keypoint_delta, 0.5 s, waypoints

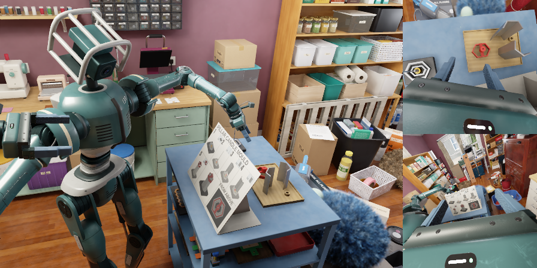R -310 371 635, 91 17 38, 35 17 -92, 110. L 256 734 1301, 53 85 -4, -8 0 -100, 66. Base. Camera 927, 2 49 87, 100 -4 0

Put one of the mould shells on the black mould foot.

R500500500 L594532335415513440511515488 B500500500
